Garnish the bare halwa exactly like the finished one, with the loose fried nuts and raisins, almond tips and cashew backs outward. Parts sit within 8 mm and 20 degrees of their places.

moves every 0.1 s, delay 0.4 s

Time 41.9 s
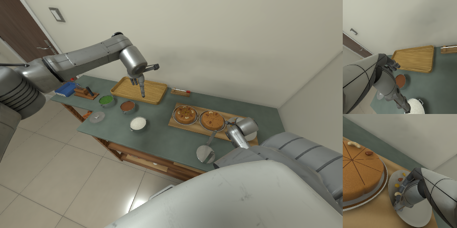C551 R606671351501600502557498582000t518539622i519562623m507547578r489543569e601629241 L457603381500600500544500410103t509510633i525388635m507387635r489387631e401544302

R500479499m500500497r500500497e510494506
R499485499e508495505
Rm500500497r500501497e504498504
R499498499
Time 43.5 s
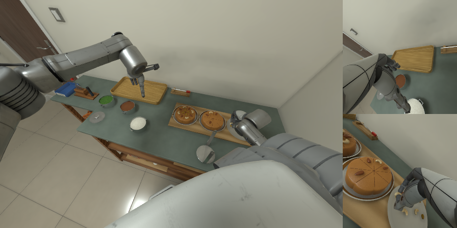C551 R597655354501600501509499600000t518540622i519562623m507549568r489547560e621612244 L457603381500600500544500410103t509510633i525388635m507387635r489387631e401544302

R477498508500470501500
R477498508500470501500
R477498508500471501500
R476498508500471501500
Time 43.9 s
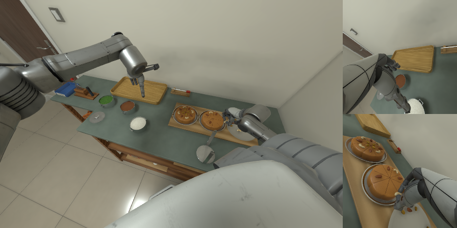C551 R587655358500600501466499594000t518540622i519562623m507549568r489547560e631599254 L457603381500600500544500410103t509510633i525388635m507387635r489387631e401544302

R476499508500471500500
R476499509500470500500e498472551
R477499509500470500500e492484547
R477500509500470501500
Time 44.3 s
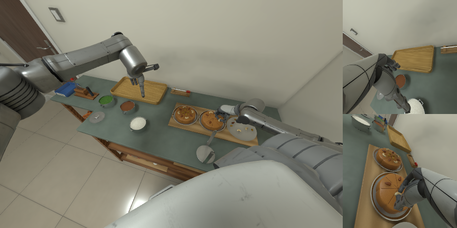C551 R578655362500600500431500572000t518540622i519562623m507549568r489547560e638584270 L457603381500600500544500410103t509510633i525388635m507387635r489387631e400544301

R477503508500470501500
R478506507500471500500
R482510506500475500500
R486513504499481500500
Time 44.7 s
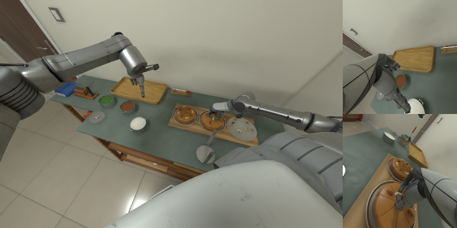C551 R568656366500600500407500537000t518540622i519562623m507549568r489547560e636576289 L457603381500600500544500410103t509510633i525388635m507387635r489387631e400544301

R492512501499489500500
R497508500500495500500i500496499
Rt500501500i500499500
Rt500499500i500501500
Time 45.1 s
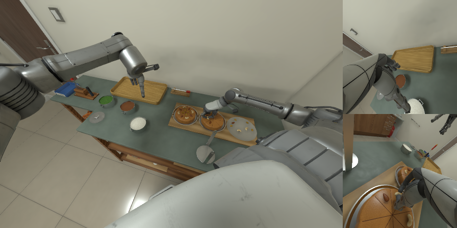C551 R561660369500600500400500502000t518540622i519562623m507549568r489547560e629583300 L457603381500600500544500410103t509510633i525388635m507387635r489387631e401544301

R499499498
Rt500499500
Rt500499500i500501500
Rt500498500i500502500
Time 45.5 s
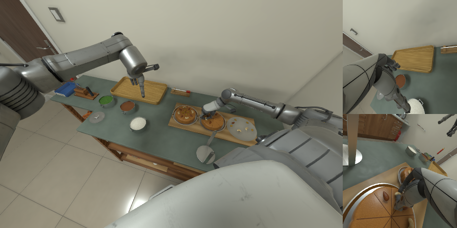C551 R560663369500600500400500497001t518539622i519563624m507549568r489547560e628585302 L457603381500600500544500410103t509510633i525388635m507387635r489387631e400544301

hold
Rt500498500m500499504r500498503
Rm500499506r500499505
R500497499m500500506r500499506
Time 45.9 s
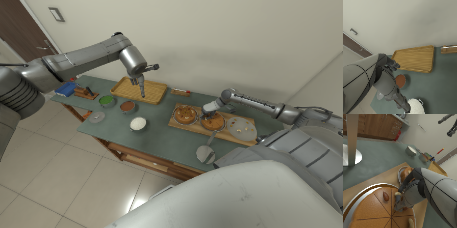C551 R560663369500600500400500497003t517537622i519565624m507549568r489547560e628585302 L457603381500600500544500410103t509510633i525388635m507387635r489387631e400544301

R500492499i499500500m500500506r500499506
R500487499m500499506r500499505
R500489499m500500502r500498504
Rm500500502
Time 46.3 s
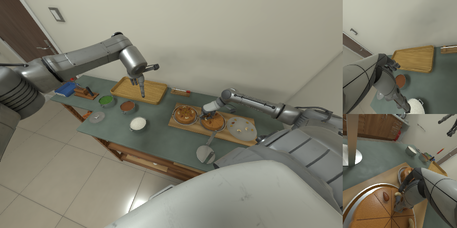C551 R560663369500600500400500497005t517536622i519566624m507548573r489546565e628585302 L457603381500600500544500410103t509510633i525388635m507387635r489387631e400544301

Rm500500502
hold
R500498498500499500500t500498500i500502500
R506492497500492500500
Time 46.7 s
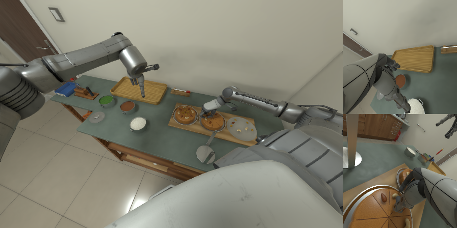C551 R560659369500600500400500497005t517536622i518566624m507548577r489544570e629583302 L457603381500600500544500410103t509510633i525388635m507387635r489387631e400544301

R514487497500484500500
R520488497500477499500
R523492497500473499500
R525495497500471499500
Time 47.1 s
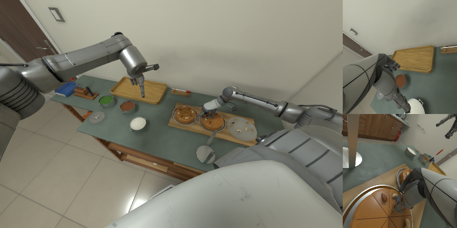C551 R561658369500600500400500493007t517534622i518567624m507547580r489543571e629582302 L457603381500600500544500410103t509510633i525388635m507387635r489387631e400544301

R525497497500470499500
R525498496500470499500
R525498496500471499500
R525498496500471499500
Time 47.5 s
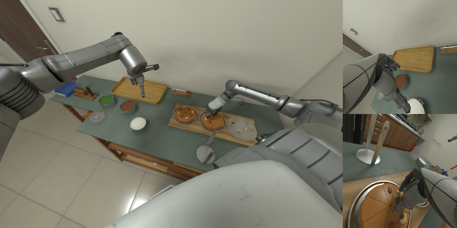C551 R571655368501600501409501458007t517534622i518568624m507547580r489543571e627579306 L457603381500600500544500410103t509510633i525388635m507387635r489387631e400544301

R525499496501471499500
R525499496501470499500
R525499496501470498500
R525498496501471498500
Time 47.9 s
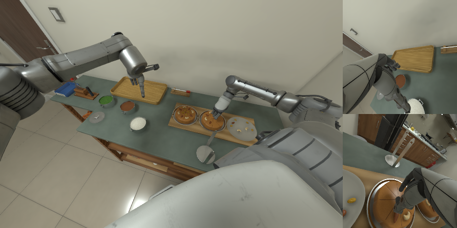C551 R581655367501600502434502425007t517534622i518568624m507547580r489543571e625578311 L457603381500600500544500410103t509510633i525388635m507387635r489387631e400544301

R525499496501471499500e498493507
R525499496500471499500e499486508
R525500496501471499500e501484506
R525501497501471499500
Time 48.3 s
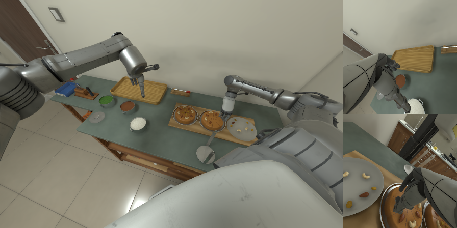C551 R592655365500600504470504405007t517534622i518568624m507547580r489543571e625576313 L457603381500600500544500410103t509510633i525388635m507387635r489387631e400544301

R525502496501471499500
R521505496501474500500
R515508497501479500500
R507506498500488500500
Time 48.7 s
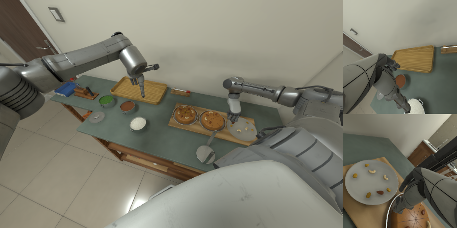C551 R602655364499600504512504401007t517534622i518568624m507547580r489543571e626570314 L457603381500600500544500410103t509510633i525388635m507387635r489387631e400544301

hold
hold
R500499498501500499500
hold
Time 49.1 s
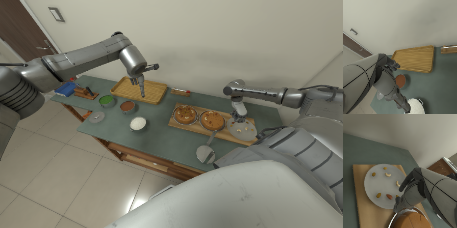C551 R609658364497600504541505409007t517534622i518568624m507547580r489543571e627569312 L457603381500600500544500410103t509510633i525388635m507387635r489387631e400544301

hold
R502509499
R503519500
R503524500
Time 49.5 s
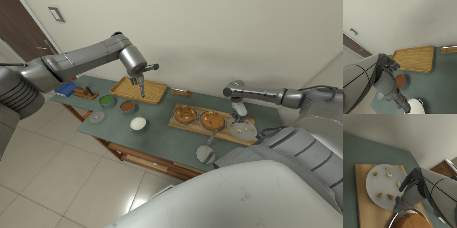C551 R609658364498600505541505409007t517534622i518568624m507547580r489543571e627569312 L457603381500600500544500410103t509510633i525388635m507387635r489387631e400544301

R502522500
R501517499
R499510498
R499504499
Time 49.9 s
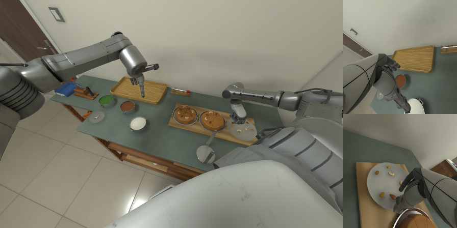C551 R610665364498600504541505409007t517534622i518568624m507547580r489543571e626573312 L457603381500600500544500410103t509510633i525388635m507387635r489387631e400544301

hold
hold
Rt501502500i500499501
Rt501505500i500496501
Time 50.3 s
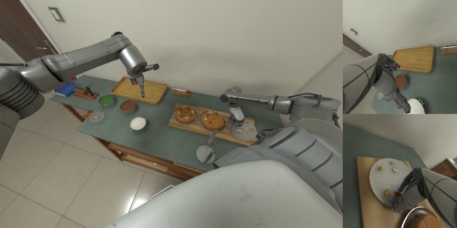C551 R610670364498600505541505409007t517534622i518568623m507547580r489543571e624577313 L457603381500600500544500410103t509510633i525388635m507387635r489387631e400544301

Rt501505500
Rt501505500i500496501
Rt500502500
Rt500503499i500498499
Rt500506497i501495497m500500497r500500497
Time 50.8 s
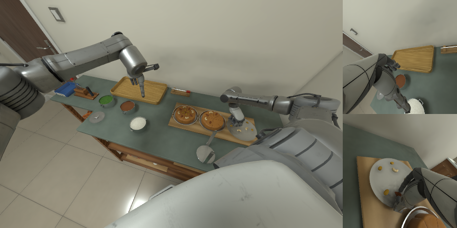C551 R610670364498600505541505409002t518538622i519564623m507547580r489543571e624577313 L457603381500600500544500410103t509510633i525388635m507387635r489387631e401544301

Rt500506497
R499499499t500506498i501495498m500500496r500500497
R499496498t500505499i500496499m500500497r500500497
R500491498t500505499m500500497r500500497
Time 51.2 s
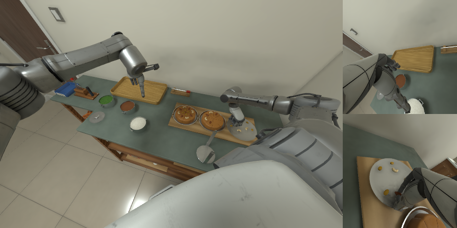C551 R610670364498600505541505409000t518539622i519563623m507547579r489543570e624578313 L457603381500600500544500410103t509510633i525388635m507387635r489387631e401544301

R500484499t500505498i501495498m500500497r500500497
R500479499t500506498m500500497r500501497
R499484499
Rt500506498m500500497r500501498
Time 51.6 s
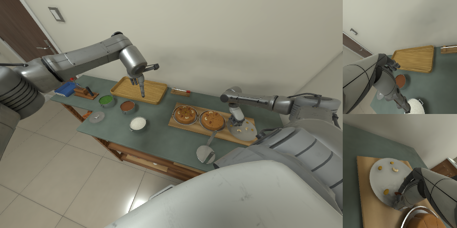C551 R610670364498600505541505409000t518540622i519563623m507547575r489543566e624577312 L457603381500600500544500410103t509510633i525388635m507387635r489387631e400544301

hold
Rt500506498m500501497r500501498
R500497498500501500500
R496488498500508500500
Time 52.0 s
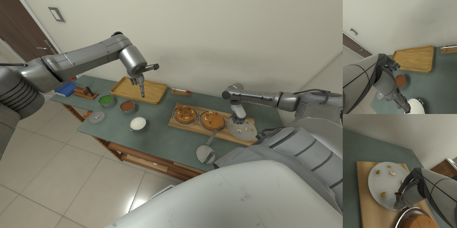C551 R610664364498600505541505409000t518540622i519563623m507547571r489544563e626573312 L457603381500600500544500410103t509510633i525388635m507387635r489387631e400544301

R491478498499516500500t500505498r499502499
R484477498499523500500
R478482497499527500500
R473489496498529500500
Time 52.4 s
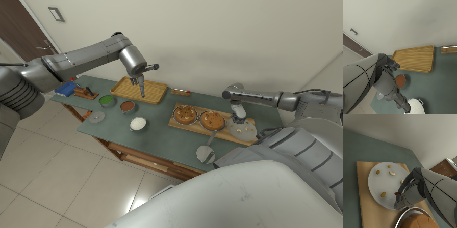C551 R610662364498600505537505407000t518540622i519563623m507548568r489545561e626572312 L457603381500600500544500410103t509510633i525388635m507387635r489387631e400544301

R471494496498529501500
R470498497498529501500
R470500496498529501500
R471504496499529501500
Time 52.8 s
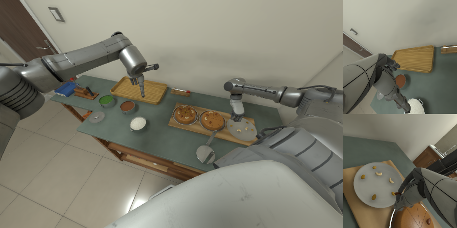C551 R602655363500600504502504400000t518540622i519563623m507548568r488547560e626570313 L457603381500600500544500410103t509510633i525388635m507387635r489387631e400544301

R473508496499528501500
R478513497499524501500
R485515497499519501500
R492513498500512501500
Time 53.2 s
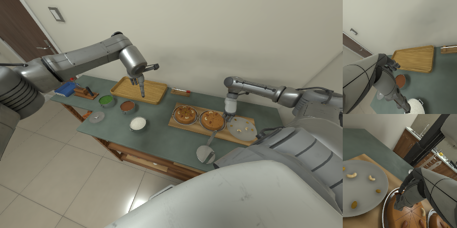C551 R590655363501600501462502408000t518540622i519563623m507548568r488547560e626573313 L457603381500600500544500410103t509510633i525388635m507387635r489387631e400544301

R497508498t500504499i500496499
R499503498t500501500i500499500
Rt500499500i500501500
hold
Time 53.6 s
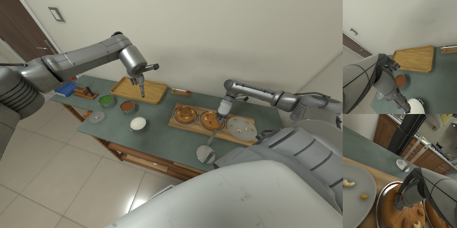C551 R583661362500600500438500421000t518540622i519563623m507548568r488547560e625577311 L457603381500600500544500410103t509510633i525388635m507387635r489387631e400544301

R500499499t500499500i500501500
Rt500499500i500501500
Rt500498500i500502500
hold
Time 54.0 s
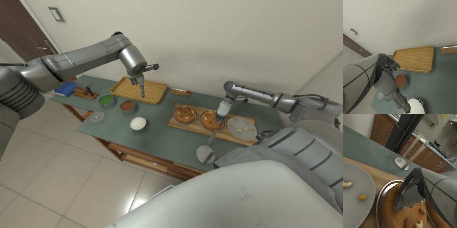C551 R583662362500600500438500422001t518539622i519564623m507548568r488547560e625578311 L457603381500600500544500410103t509510633i525388635m507387635r489387631e400544301

Rt500497500m500499505r500498504
Rm500499506r500499505
R500498498m500500506r501499506
R500492498m499500506r501499506
R500487499m499500506
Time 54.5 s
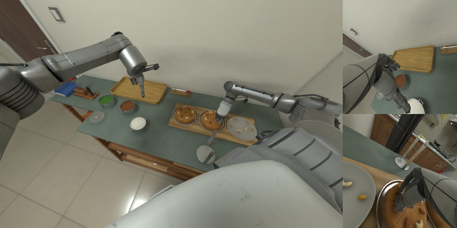C551 R583662362500600500438500422004t517537622i519566623m507548568r488547560e625578311 L457603381500600500544500410103t509510633i525388635m507387635r489387631e400544301

R500489499m500499504r500498504
Rm500500502
Rm500500501
R499499499
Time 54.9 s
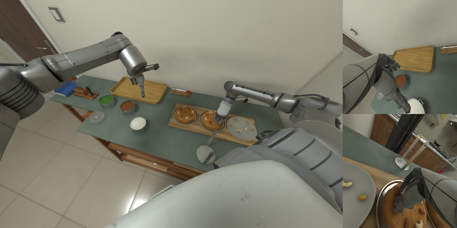C551 R583661362500600500438500422005t517535622i519566623m507547577r489545568e626576310 L457603381500600500544500410103t509510633i525388635m507387635r489387631e400544301

R501497499500501500500t500499500i499501500
R509492502500507500500
R520486505500514500500t500499500
R533488509500520501500
R541493512500522501500
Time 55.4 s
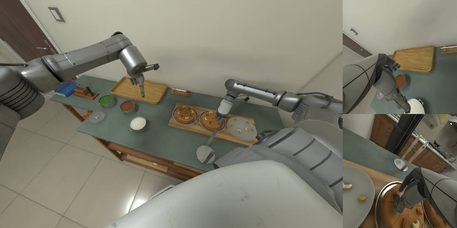C551 R583659362500600500438500422005t517535622i519566623m507547580r489543571e626576310 L457603381500600500544500410103t509510633i525388635m507387635r489387631e400544301

R545497514500523500500e504494496
R545499514500524500500e503495496
R542501513500524500500
R537503510500523500500
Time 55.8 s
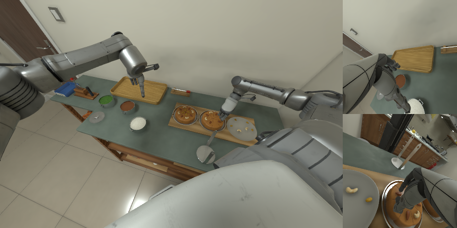C551 R593655365499600500422499437007t517534622i518567624m507547580r489543571e630570307 L457603381500600500544500410103t509510633i525388635m507387635r489387631e400544301

R527506507500521500500
R517508504500518500500
R508506501501510500500
R502502499501504499500
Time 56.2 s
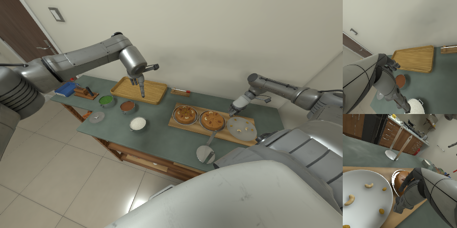C551 R611655371498600499406498467007t517534622i518567624m507547580r489543571e631570304 L457603381500600500544500410103t509510633i525388635m507387635r489387631e400544301

hold
R499498498
hold
hold
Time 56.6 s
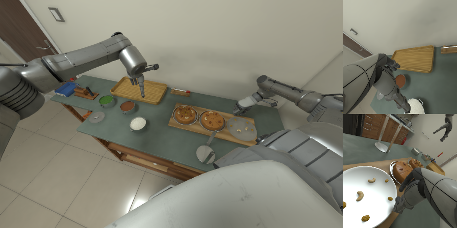C551 R618659373498600500401497487007t517534622i518567624m507547580r489543571e632571303 L457603381500600500544500410103t509510633i525388635m507387635r489387631e400544301

R500509496500499500500
R500519494500498500500
R499524494
R499522496
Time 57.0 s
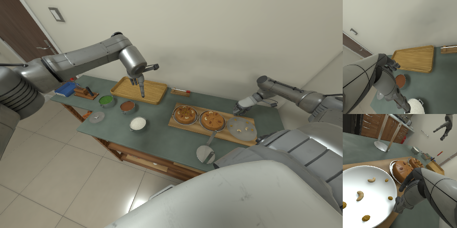C551 R618659373498600500401498488007t517534622i518567624m507547580r489543571e632571303 L457603381500600500544500410103t509510633i525388635m507387635r489387631e400544301

R499517498
R499511498
hold
R500500498
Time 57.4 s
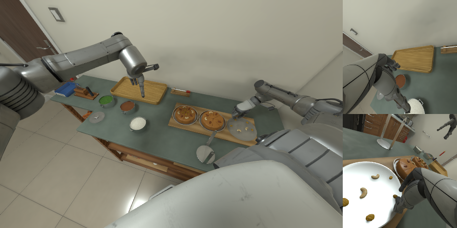C551 R618668372498600499401498486007t517534622i518567624m507547580r489543571e629578303 L457603381500600500544500410103t509510633i525388635m507387635r489387631e400544301

hold
Rt500503500i500497500
Rt501505500i501496500
hold
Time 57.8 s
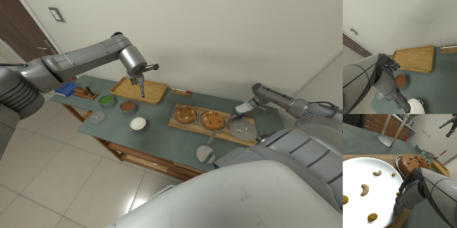C551 R618671372498600500401498486007t517534622i518567623m507547580r489543571e629580304 L457603381500600500544500410103t509510633i525388635m507387635r489387631e400544301

Rt501505500i501496500
Rt501505500i500496501
Rt500501500i499500500
Rt500503498i500497498m500500499r500501499
Rt500504498m500500496r500500497
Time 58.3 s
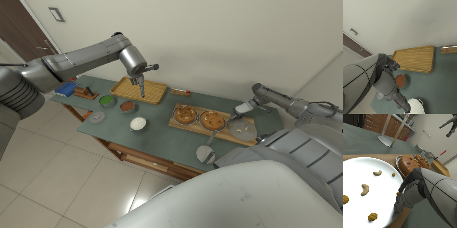C551 R618671372498600499401498486001t518538622i519564623m507547580r489543571e628580304 L457603381500600500544500410103t509510633i525388635m507387635r489387631e400544301

R499498499t500505498i501495498r500500497
R499494499t500504499m500500497r500500497
R499487498t500504499m500500497r500500497
R500480498t500504499m500500497r500500497e504486501
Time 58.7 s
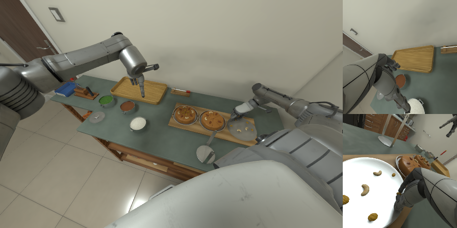C551 R618671372498600499401498486000t518540622i519563623m507547579r489544570e628580304 L457603381500600500544500410103t509510633i525388635m507387635r489387631e400544301

R500481498t500505499m500500497r500500497
R500489499t500505498m500500497r500501497
hold
Rt500505498i501495498m500500497r500501498
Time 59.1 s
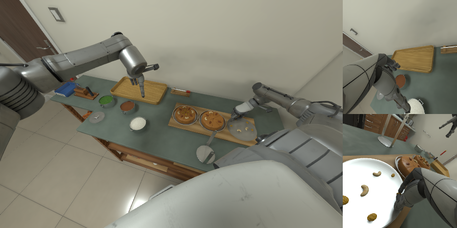C551 R617668371498600500401498486000t518541622i519562623m507547575r489543566e630577303 L457603381500600500544500410103t509510633i525388635m507387635r489387631e400544301

hold
R497492498t500505498m500501498r500501498
R492480498500502501500
R481474499500504501500
